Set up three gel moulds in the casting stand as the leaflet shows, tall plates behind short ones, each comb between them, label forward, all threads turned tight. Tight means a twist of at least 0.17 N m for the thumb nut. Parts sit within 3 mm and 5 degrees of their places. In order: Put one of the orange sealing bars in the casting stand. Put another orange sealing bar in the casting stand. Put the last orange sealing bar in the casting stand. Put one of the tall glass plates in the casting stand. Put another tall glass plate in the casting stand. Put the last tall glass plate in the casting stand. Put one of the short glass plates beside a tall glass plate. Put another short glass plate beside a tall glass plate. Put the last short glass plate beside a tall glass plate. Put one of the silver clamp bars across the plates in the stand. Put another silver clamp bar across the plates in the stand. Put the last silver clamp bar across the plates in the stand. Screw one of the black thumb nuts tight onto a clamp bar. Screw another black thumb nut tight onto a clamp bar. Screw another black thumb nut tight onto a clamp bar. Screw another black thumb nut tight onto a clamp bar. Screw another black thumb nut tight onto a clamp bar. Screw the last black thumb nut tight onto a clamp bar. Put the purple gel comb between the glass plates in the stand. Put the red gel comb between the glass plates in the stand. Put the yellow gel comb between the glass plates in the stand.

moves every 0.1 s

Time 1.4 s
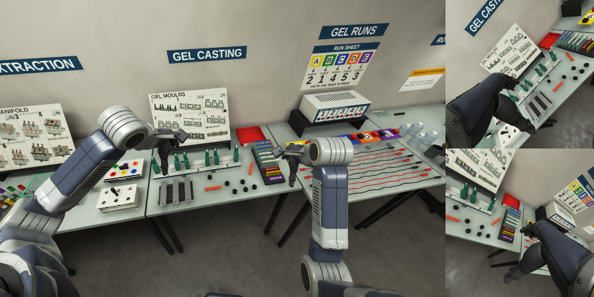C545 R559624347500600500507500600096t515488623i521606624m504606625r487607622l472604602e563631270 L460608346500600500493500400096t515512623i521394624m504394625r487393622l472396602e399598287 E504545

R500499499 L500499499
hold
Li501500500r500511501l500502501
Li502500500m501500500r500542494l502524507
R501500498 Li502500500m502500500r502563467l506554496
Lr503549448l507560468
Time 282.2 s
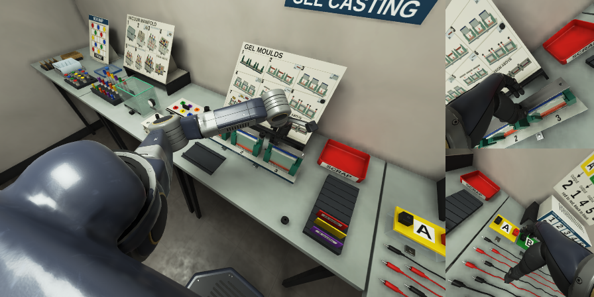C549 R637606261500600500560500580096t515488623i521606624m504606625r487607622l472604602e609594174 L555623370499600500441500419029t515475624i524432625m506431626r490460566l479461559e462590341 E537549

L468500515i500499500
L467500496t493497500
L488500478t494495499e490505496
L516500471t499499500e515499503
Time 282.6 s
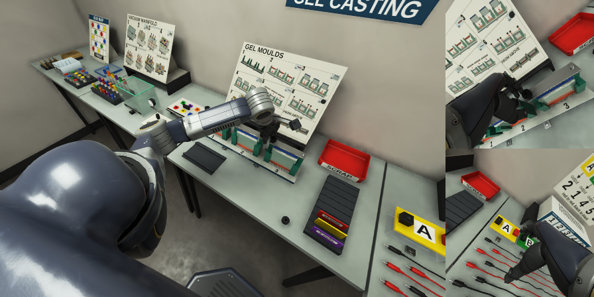C549 R638605261500600500560500580096t515488623i521606624m504606625r487607622l472604602e610594173 L546623369500600500442500419032t515476624i523427626m506431626r490460566l479461559e455593338 E537549

L532500480e529495506
L531500501i500509499e528493506
L511498519i500503500e511494503
L482499527i500501500e488498500
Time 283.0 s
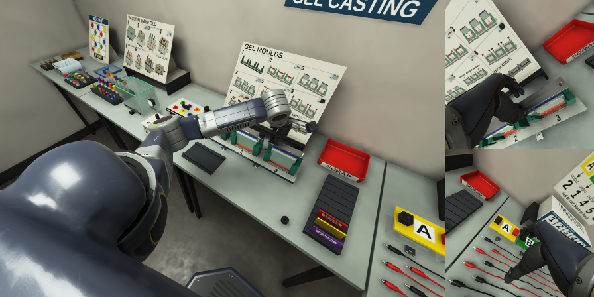C549 R637606261500600500560500580096t515488623i521606624m504606625r487607622l472604602e609595174 L555623370499600500441500419030t515476624i524431625m506431626r490460566l479461559e462590341 E537549

L468500516i500499500
L467500496
L489500478t496495499
L517500470t499498500
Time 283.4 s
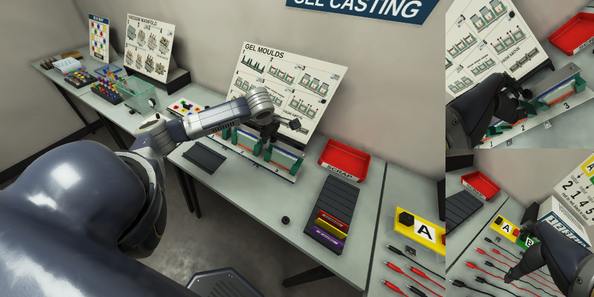C549 R638605261500600500560500580096t515488623i521606624m504606625r487607622l472604602e611594173 L546623369500600500442500419032t515476624i523427626m506431626r490460566l479461559e455593338 E537549

L532500480i500504500
L531500501i500510499e527490507
L511499519i500503500m501506498
L483499527t500501500m500501500
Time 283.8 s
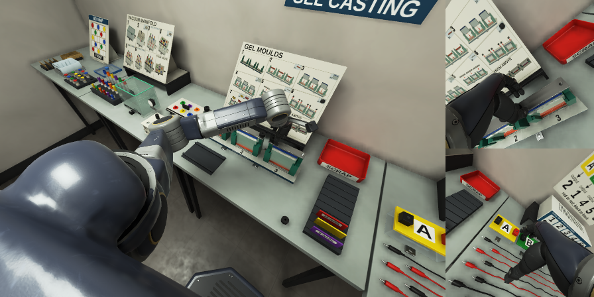C549 R637605261500600500560500580096t515488623i521606624m504606625r487607622l472604602e609594174 L555623370499600500441500419029t515475625i523432625m506431625r490460566l479461559e462590341 E537549

L468500516i500499500
L467500496t493497499
L488500478t495495499e490504496
L517500470t499498500e515498503
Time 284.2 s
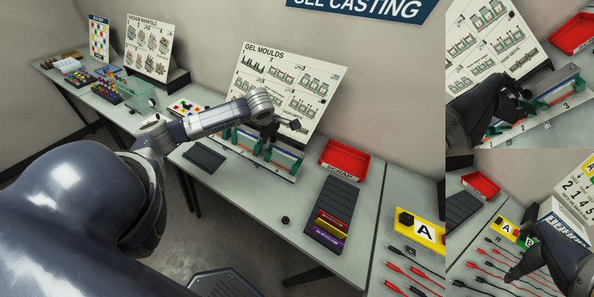C549 R638605261500600500560500580096t515488623i521606624m504606625r487607622l472604602e610594173 L546623369500600500442500419032t515476624i523427626m506431626r490460566l479461559e455593338 E537549

L532500480
L531500501t501500500i501510499
L511499519i500503500m501505498
L483499527
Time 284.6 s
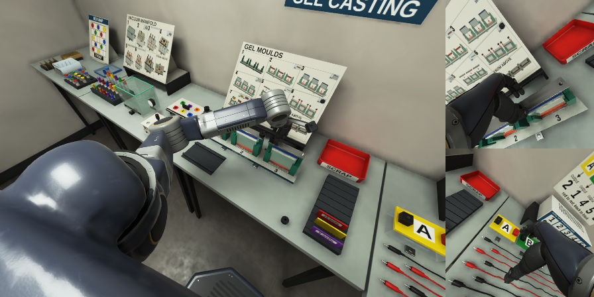C549 R637605261500600500560500580096t515488623i521606624m504606625r487607622l472604602e609594174 L555623368500600500441500419030t515475624i524431625m506430626r490460566l479461559e463591340 E537549

L472499519i500499500
L476499504e482501497
L489500494t488495499
L505501488
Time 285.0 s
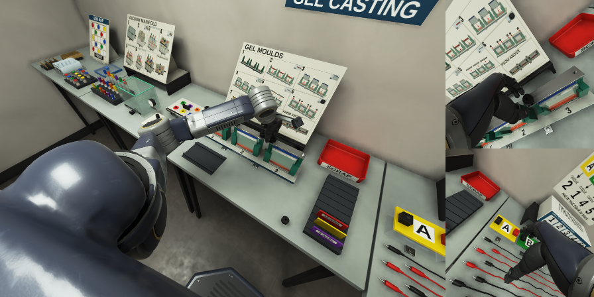C549 R637605261500600500560500580096t515488623i521606624m504606625r487607622l472604602e610595174 L548624372500600500441500419030t515476624i524431625m507431625r490460566l479461559e457592339 E537549

L509501490t499499500
L505500494t501500500
hold
hold
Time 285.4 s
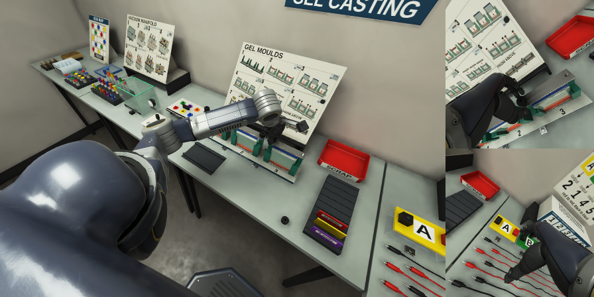C549 R637606261500600500560500580096t515488623i521606624m504606625r487607622l472604602e609595174 L550624369500600500441500419030t515476624i524431625m507431625r490460566l479461559e458592339 E537549

hold
hold
L500499500500488500500
L500499501500478500500t500496500i500505500m500503500
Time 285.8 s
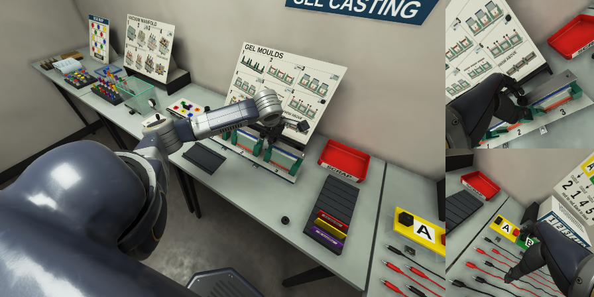C549 R637605261500600500560500580096t515488623i521606624m504606625r487607622l472604602e610595174 L550624369500600500447500415030t515476624i524431625m507431625r490460566l479461559e460592339 E537549

L500499500500485500500m500504500
Lt500496500i500506500m500504500
Lt500501500i500506500m500504500
L499499500500502500500i500506500m500504500
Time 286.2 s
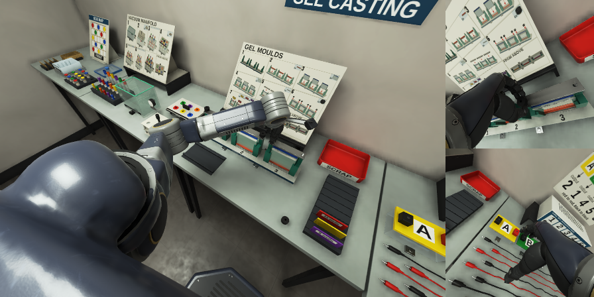C549 R637606261500600500560500580096t515488623i521606624m504606625r487607622l472604602e610595174 L550624369500600500459499409022t515473624i524437626m507435625r490460566l479461559e463593340 E537549

L499500500500503500500i500501499m500504500
L499500499500504500500i500500499m500505500
L499499498500506500500m500502500e495498501
L499499499500509500500t501489498i499507499m499504498r500500499l500500499
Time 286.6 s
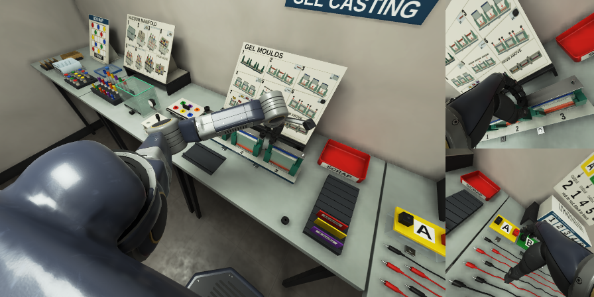C549 R637605261500600500560500580096t515488623i521606624m504606625r487607622l472604602e610595174 L550624370500600500453500412021t515474624i524438625m507439626r490460566l479461559e462592340 E537549

L499500499500510500500t502478493i498513496m499509495r500500497l500500497
L499500499500511499500t503473491i497516495m499512494l501500497
L499499499500510499500t502479493i498513496m500509496r500500497
L499499499500508500500t501476492i497515495m500510496r500500497l501499498
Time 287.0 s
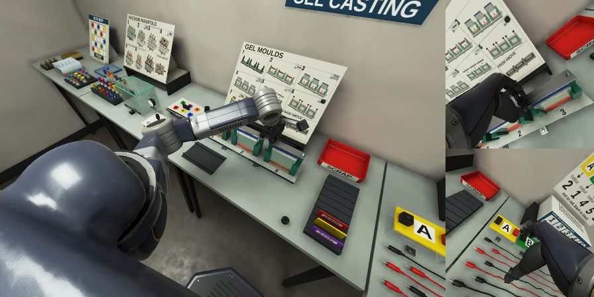C549 R637605261500600500560500580096t515488623i521606624m504606625r487607622l472604602e610594174 L550624370500600500440500420017t516471624i524439626m506440624r490460563l479461556e459592339 E537549

L500499499500507500500t501473490i497517493m500511495l501499498
L500499499500506500500t501470488i497518492m500512494r500500497l500500498
L500500498500504500500l500500498
Li496517493r500499497l500500498
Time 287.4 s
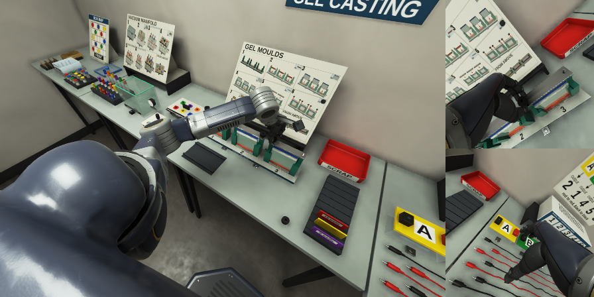C549 R637605261500600500560500580096t515488623i521606624m504606625r487607622l472604602e610594174 L550624370500600500434500425015t516471624i525440625m506441624r491460559l479460554e457592339 E537549

L500499498l500499498
hold
Li497518493m499511495r499499499l500499499
L500499498500502500500
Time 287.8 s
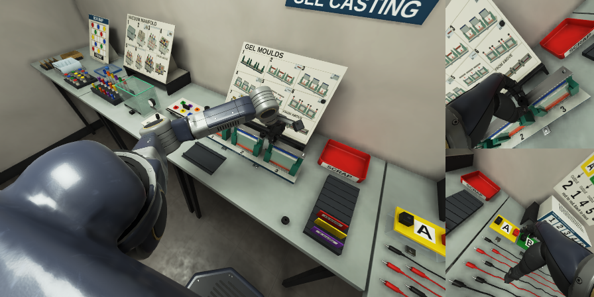C549 R637605261500600500560500580096t515488623i521606624m504606625r487607622l472604602e610594174 L550624370500600500433500426016t516471624i523439626m506441624r490459557l479459552e457592339 E537549

L500499498500505500500
L500499498500506500500t500471488i498519493r500499499l500499499e497497501
L500499498500505500500
L500499499500505500500
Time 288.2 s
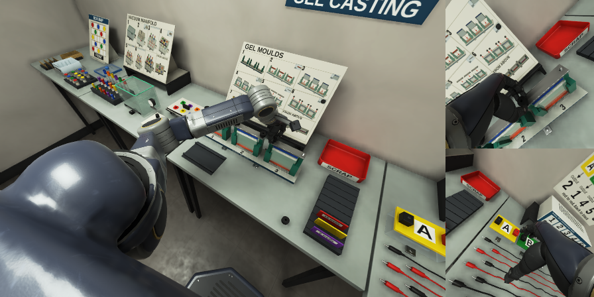C549 R637605261500600500560500580096t515488623i521606624m504606625r487607622l472604602e610594174 L550624369500600500428500431015t516470624i525440626m506441624r490458556l478458551e456592339 E537549

L500499498500506500500
L500499498500506500500
L500499498500506500500
L500499498500505500500
